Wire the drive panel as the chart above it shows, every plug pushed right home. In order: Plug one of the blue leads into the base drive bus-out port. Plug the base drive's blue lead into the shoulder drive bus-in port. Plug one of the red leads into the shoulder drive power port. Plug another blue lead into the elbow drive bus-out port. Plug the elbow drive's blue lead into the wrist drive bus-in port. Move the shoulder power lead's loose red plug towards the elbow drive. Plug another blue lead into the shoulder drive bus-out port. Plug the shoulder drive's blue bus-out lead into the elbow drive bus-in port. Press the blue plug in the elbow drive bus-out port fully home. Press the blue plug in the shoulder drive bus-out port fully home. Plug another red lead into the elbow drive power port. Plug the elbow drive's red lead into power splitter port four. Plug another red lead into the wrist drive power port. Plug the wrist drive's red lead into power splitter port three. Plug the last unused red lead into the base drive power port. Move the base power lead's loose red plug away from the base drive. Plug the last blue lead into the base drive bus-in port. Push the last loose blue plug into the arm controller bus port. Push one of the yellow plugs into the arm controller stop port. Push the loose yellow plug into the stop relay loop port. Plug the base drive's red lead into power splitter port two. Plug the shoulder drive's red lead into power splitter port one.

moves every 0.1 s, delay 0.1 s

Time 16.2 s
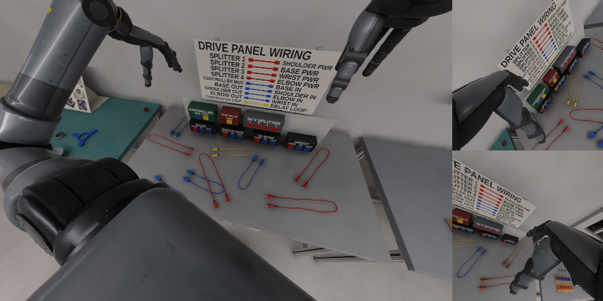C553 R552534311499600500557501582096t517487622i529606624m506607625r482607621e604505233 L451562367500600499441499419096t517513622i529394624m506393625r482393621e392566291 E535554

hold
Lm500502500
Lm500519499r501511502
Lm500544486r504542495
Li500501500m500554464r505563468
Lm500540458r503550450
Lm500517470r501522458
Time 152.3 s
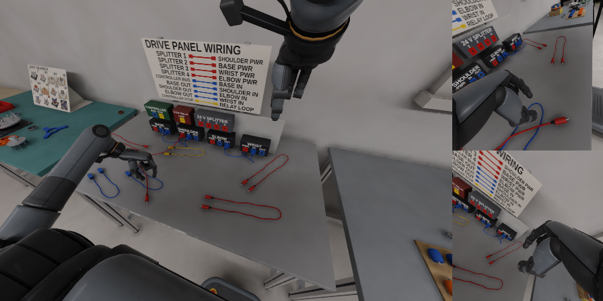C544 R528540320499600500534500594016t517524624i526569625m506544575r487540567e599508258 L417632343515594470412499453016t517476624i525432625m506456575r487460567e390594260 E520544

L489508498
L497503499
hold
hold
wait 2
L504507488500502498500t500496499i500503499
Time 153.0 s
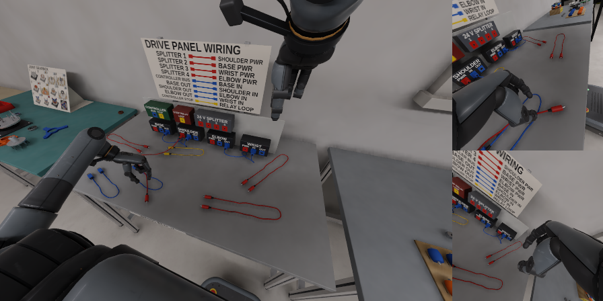C544 R528540320499600500534500594016t517524624i526569625m506544575r487540567e599508258 L413635342515594469412498452016t517476624i525432625m506456575r487460567e389594260 E520544

L507515475501503497500t501487497i499512497m500500498r500500498
L508520471501503497500t501496499i500504499m500501500r500499500
L507522475501502497500t501488497i499511497m500500498r500500498
L504522485t499506502i500495502m500500501r500500501
L502519494
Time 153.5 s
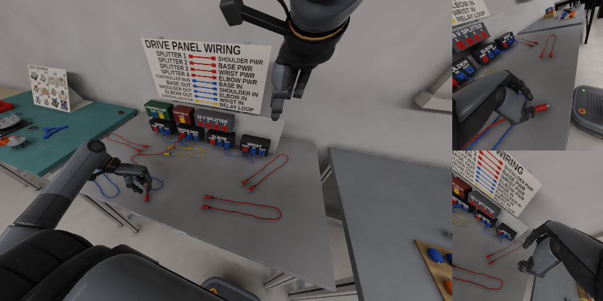C544 R528540320499600500534500594016t517524624i526569625m506544575r487540567e599508258 L416643331518594470410503456002t518467622i525440623m506457574r487460566e391598250 E520544

L501511500
hold
Li500499500
Lt499502500
Lt499499500i500501500
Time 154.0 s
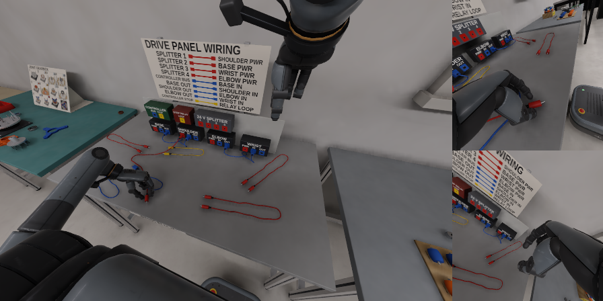C544 R528540320499600500534500594016t517524624i526569625m506544575r487540567e599508258 L416648330518594470410503456011t517472624i525434625m506456575r487460567e392599249 E520544

Li500502500
L499501499t499498500i500503500
Lt499495500i499505500
L500501500i500505500
Lt500495500i500506500
Lt500495500i500506500
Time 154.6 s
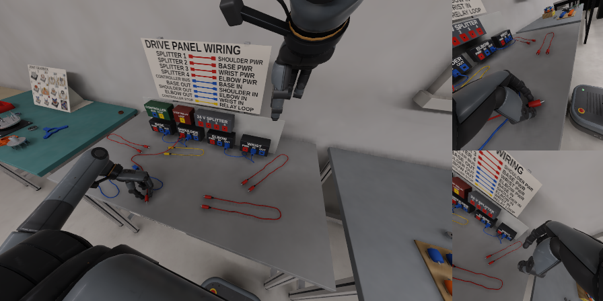C544 R528540320499600500534500594016t517524624i526569625m506544575r487540567e599508258 L416648330518594470410503456005t517469624i525440625m506456575r487460567e392599249 E520544

Lt500495500i500506500
Lt500496499i500503499
Lt500492497i499506497m500500498r500500498
Lt500489496i499509496m500500497r500500497
Lm500500497r500500497
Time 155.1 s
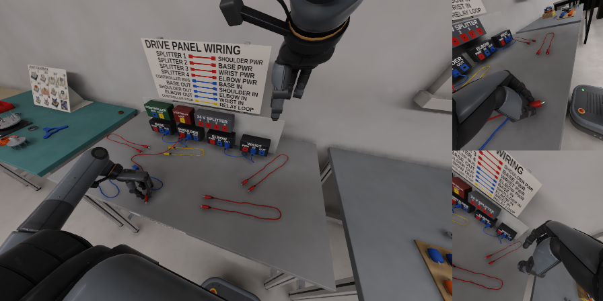C544 R528540320499600500534500594016t517524624i526569625m506544575r487540567e599508258 L416648330518594470410503456001t517467624i524443625m506456574r487460566e392599249 E520544

Lt501490497i499510496m500500497r500500497
Lm500500497r500500497
Lm500500497r500500497
hold
Lm500500497r500500497
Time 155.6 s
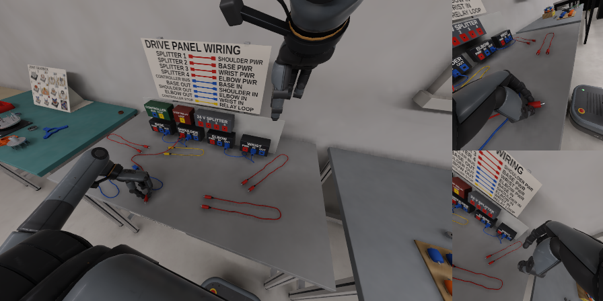C544 R528540320499600500534500594016t517524624i526569625m506544575r487540567e599508258 L416648330518594470410503456000t516465623i524444625m506456569r487460561e392599249 E520544

Lt503489497i499511496m500500497
L500499500t503487496i499513495m500500497r500499498
L500495500i499514495m500500497
L501485501500497500500t503489497i499512496m500499498r500499499
L503476502500492500500t503493498i499508497r500499499
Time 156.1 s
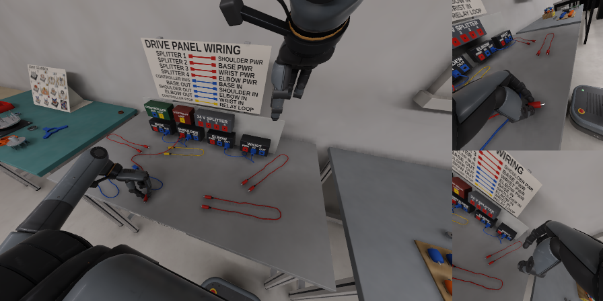C544 R528540320499600500534501594016t517524624i526569625m506544575r487540567e599508258 L416646330519593470411503455000t516465623i524444625m506456564r487459558e392599248 E520544

L510475508500481500500t503494499i500506498m500499500
L518480515500470499500m500500501r500499500
L521488519500465499500t502492498i499507497m500500502r500500501
L522495519500465500500t502491498i499508497m500500501
L522499519501465500500t502489497i499510496r500499500
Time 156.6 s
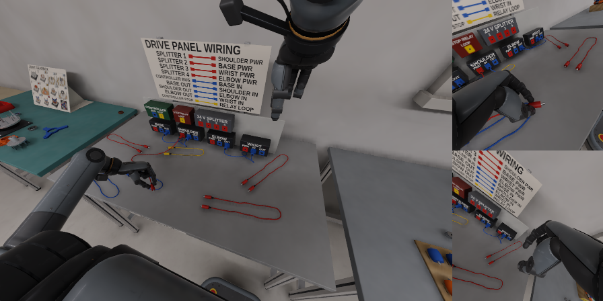C544 R528540320499600500534501594016t517524624i526569625m506544575r487540567e599508258 L424637337530593480440503420000t516466624i524444625m506455565r487458558e393600241 E520544

L522500519501464500500t503488497i499511496m500500499r500499499
L523500518501464500500t504487496i499512495
L523502518501464500500t504486495i499514494m500500499
L521511517502464499500
L520522515502466499500
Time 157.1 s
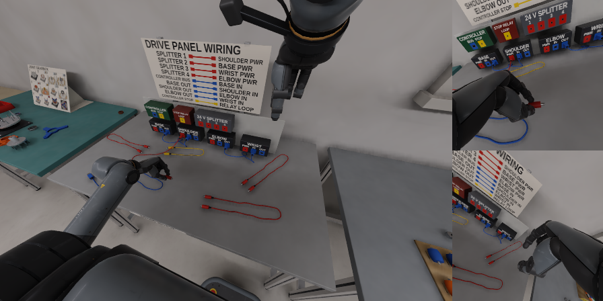C544 R528540320499600500534500594016t517524624i526569625m506544575r487540567e599508258 L436637348535594503501502400000t516465623i524444625m506455564r486457557e402608235 E520544

L524524509501478500500t504487496
L529521503500490501500
L527514500t504489497i499511496
L521507500t503493498i500507497
L512503500500500500500t501497499i500502499
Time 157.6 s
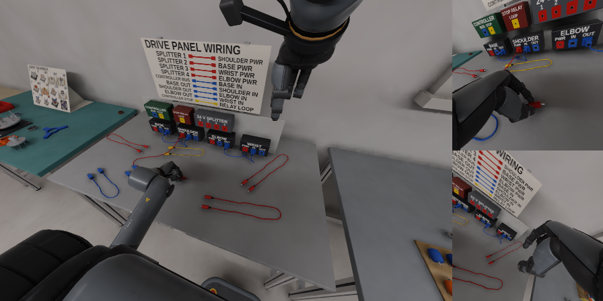C544 R528540320499600500534501594016t517524624i526569625m506544575r487540567e599508258 L449647351533594513529503404000t516465624i524444625m506455564r486457557e420620234 E520544

Lt499500500i500499500
Lt500501500
Lt500502500i500499500
Lt500502500i500498500
Lt500505500i500494500m500500502r500501501
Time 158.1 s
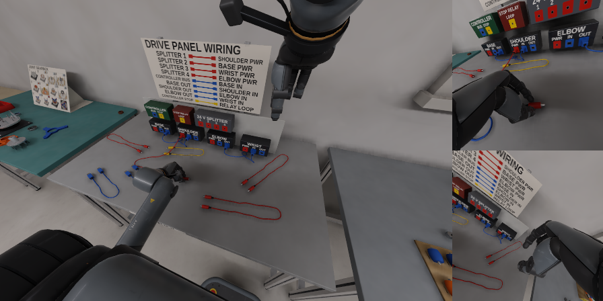C544 R528540320499600500534500594016t517524624i526569625m506544575r487540567e599508258 L451648351533593513529503404003t516467624i524442625m506455564r486457557e422621234 E520544

Lt501504500m500501505r500501505
Lm500500506r500503507
Li500498500m500500506r500502507
Lt500501500i500498500m500500505
L500498500t500505500i500495500m500501504r500500503
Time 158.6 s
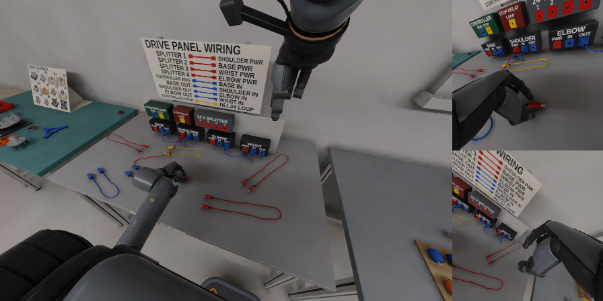C544 R528540320499600500534500594016t517524624i526569625m506544575r487540567e599508258 L451648351533593513529503404010t517471624i525436625m506456571r487460565e422621234 E520544

L500496500
L500489500m500500502
L501481500
L501476500
L500477500
